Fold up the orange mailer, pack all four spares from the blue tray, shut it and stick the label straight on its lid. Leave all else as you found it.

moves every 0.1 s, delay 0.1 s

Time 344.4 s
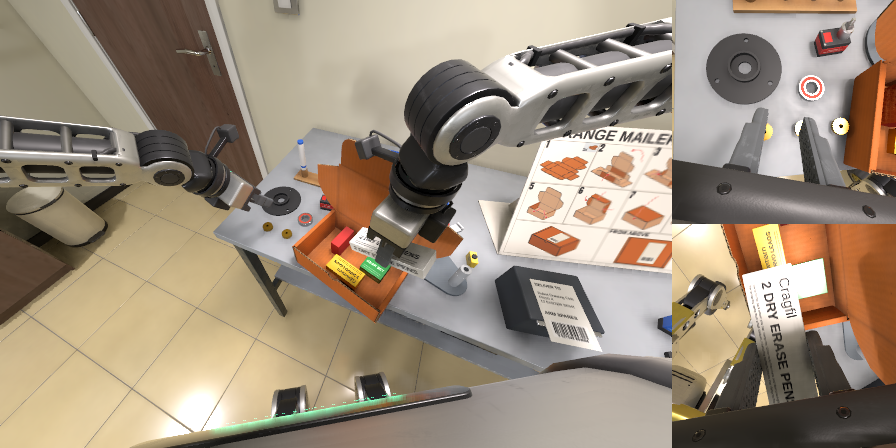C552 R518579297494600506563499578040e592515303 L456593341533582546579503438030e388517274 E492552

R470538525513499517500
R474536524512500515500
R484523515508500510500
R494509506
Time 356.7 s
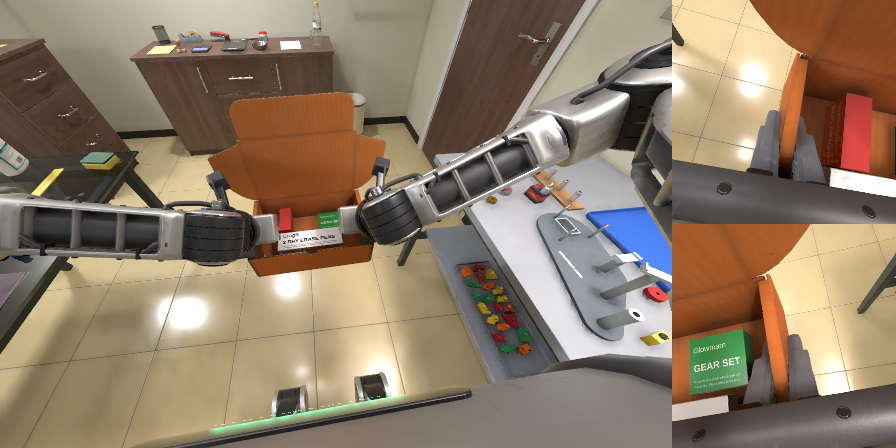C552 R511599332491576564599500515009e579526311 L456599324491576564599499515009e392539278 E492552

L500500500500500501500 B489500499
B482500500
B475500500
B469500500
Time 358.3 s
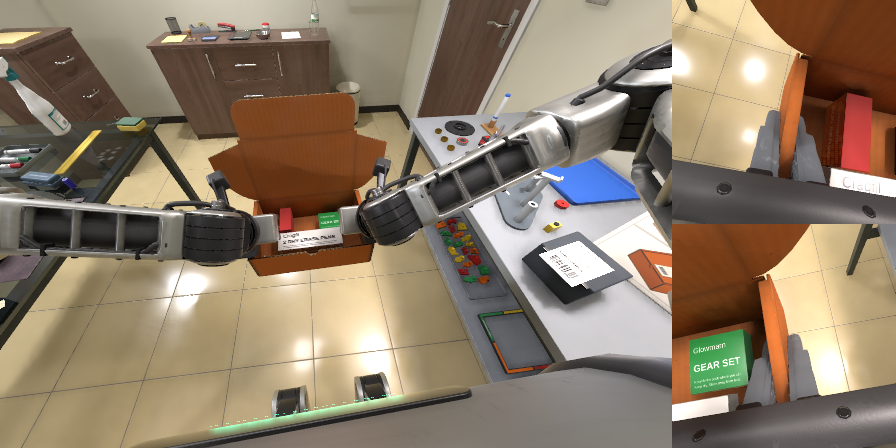C552 R511599332490576564599500515009e580526311 L456599324491576564599500515009e392539278 E492552

B426500500
B426500500
B426500500
B427500500
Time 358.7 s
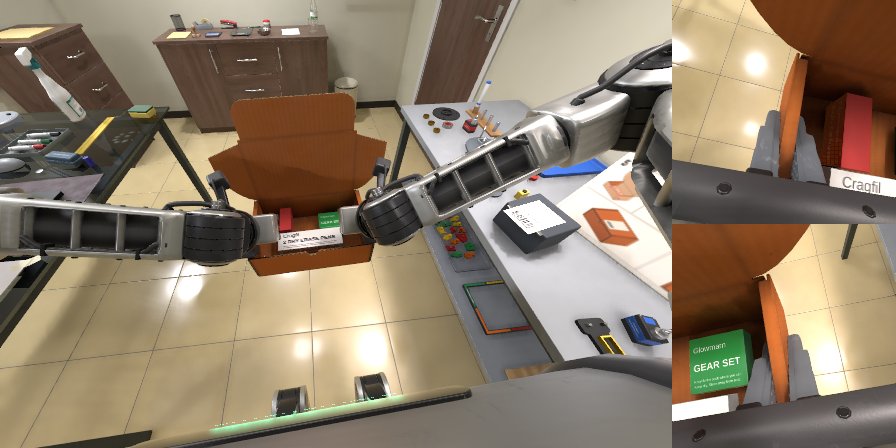C552 R511599332490576564599500515009e580526311 L456598324491576564599500515009e392539278 E492552

B430500500
B432500500
B435500500
B438500500
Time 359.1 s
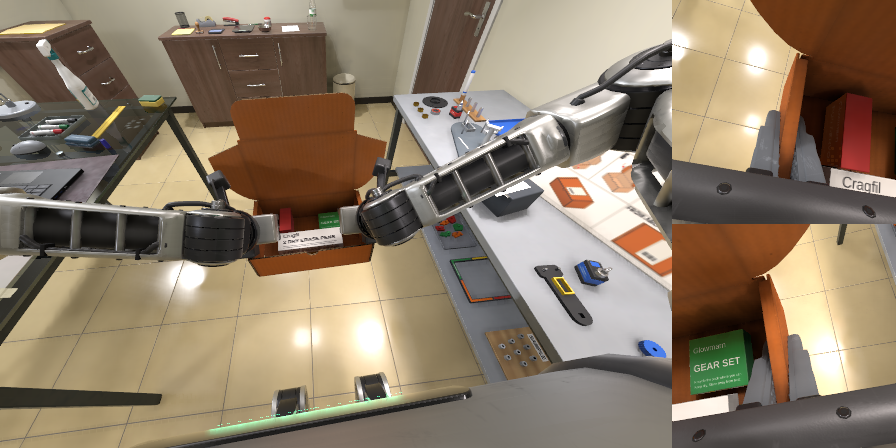C552 R511599332490576564599500515009e580526311 L456598324491576564599500515009e392539278 E492552

B443500500
B447500500
B452500500
B456500500
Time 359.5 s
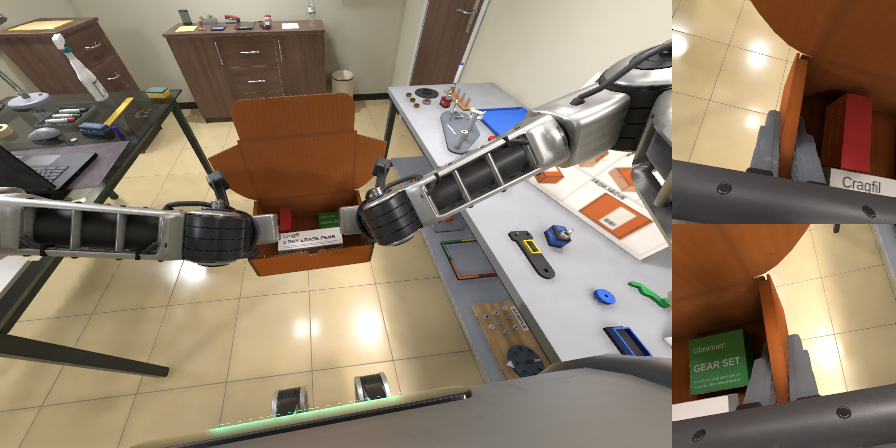C552 R511599332490576564599500515009e580526311 L456598324491576564599500515009e392539278 E492552

B462500500
B468500500
B474500500
B480500500
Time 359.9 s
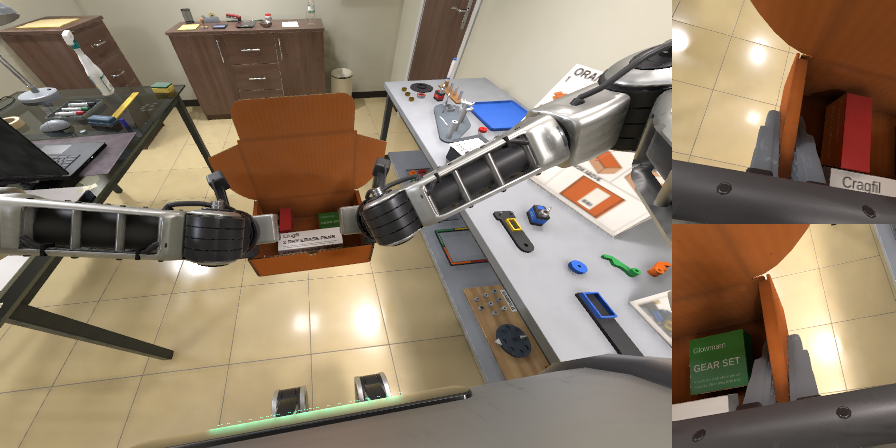C552 R511599332490576564599500515009e580526311 L456598324491576564599500515009e392539279 E492552

B486500500
B492500500
B498500499
B500500494
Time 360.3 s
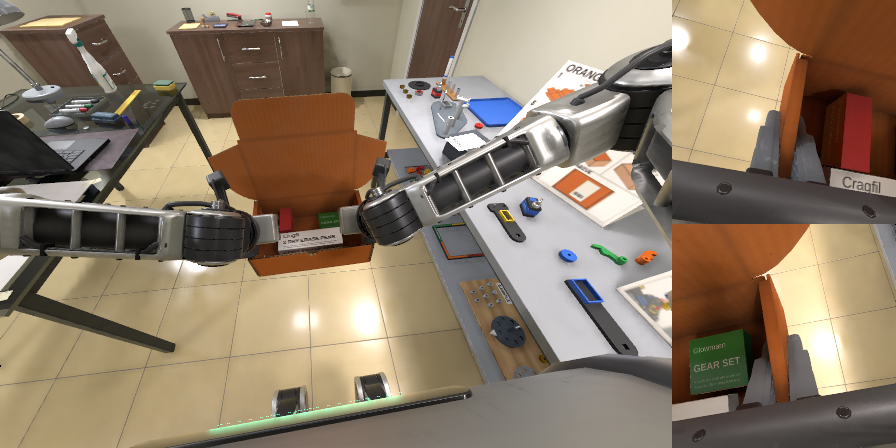C552 R511599332490576564599500515009e580526311 L456598324491576564599500515009e392539278 E492552

B500500487
L500500500 B500500480
B500500473
B500500467
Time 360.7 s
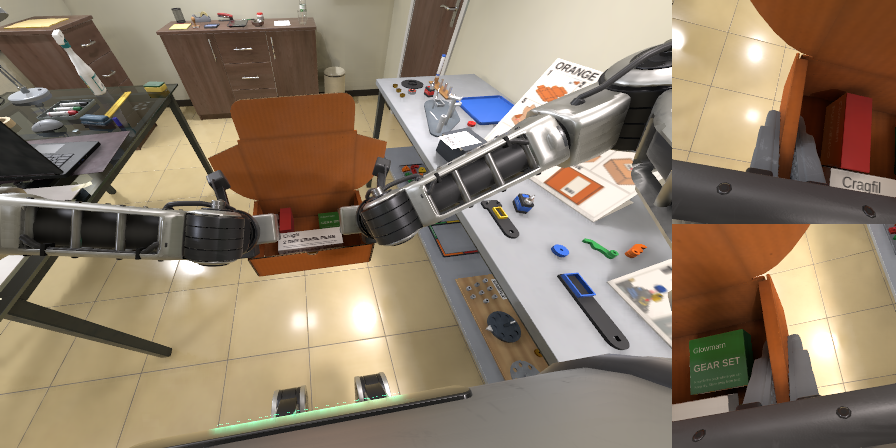C552 R511599332490576564599500515009e580526311 L456598324491576564599500515009e392539278 E492552

R501499499 B500500460
L500500500 B500500454
B500500449
L500500500 B500500444
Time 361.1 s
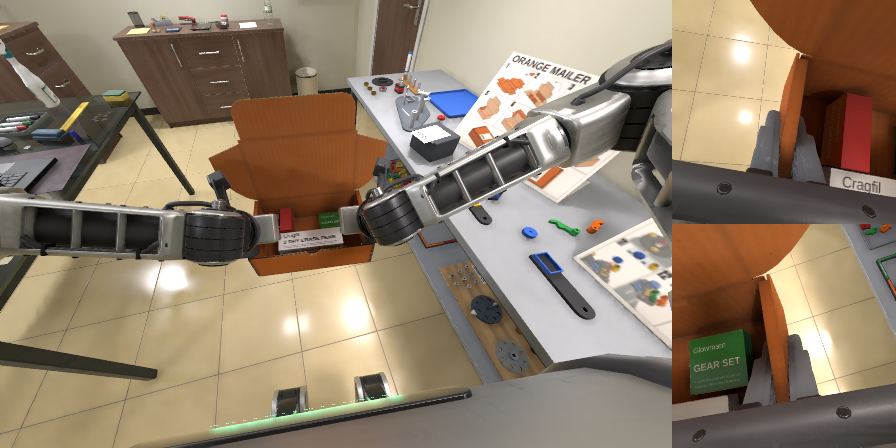C552 R511599332491576564599500515009e580526311 L457599324491576564599500515009e392539278 E492552

L500500500 B500500438
B500500433
B500500429
R500499499500500501500 B500500426
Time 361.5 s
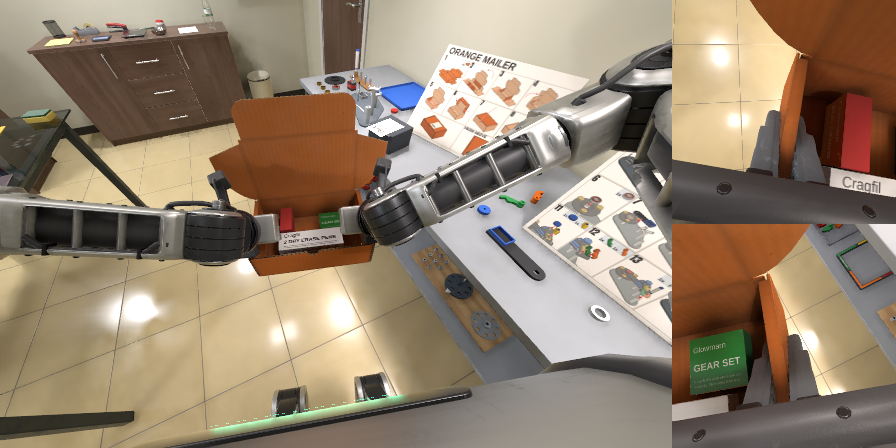C552 R511599332491576564599500515009e580526311 L457599324491576564599500515009e392539279 E492552

B500500423
L500500500 B500500420
B500500417
R500499500 B500500415
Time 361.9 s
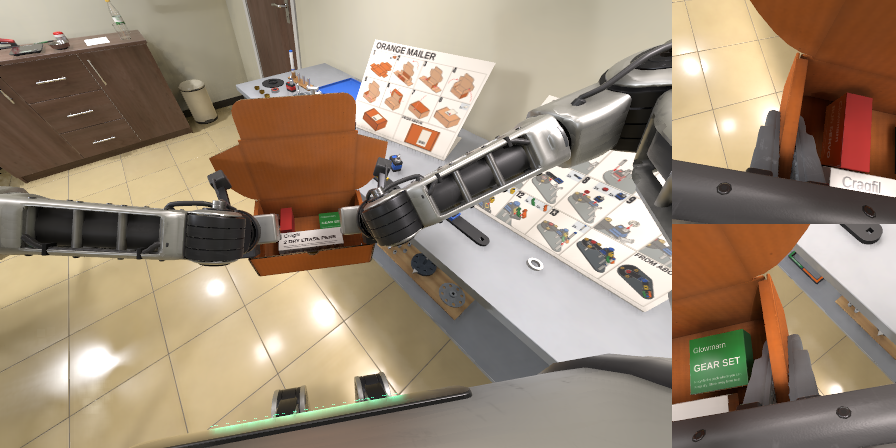C552 R511599332491576564599500514009e580526311 L457599324491576564599500514009e393539279 E492552

L500500500500500500500 B500500414
B500500414
B500500414
B500500415
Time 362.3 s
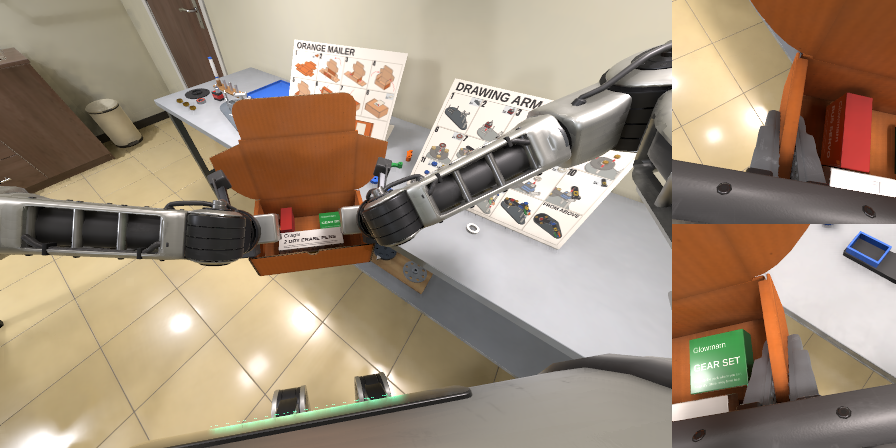C552 R511599332491576564599500514009e580526311 L457599324491576564599500514009e392539278 E492552

R500499499499500501500 B500500416
B500500417
B500500419
B500500422
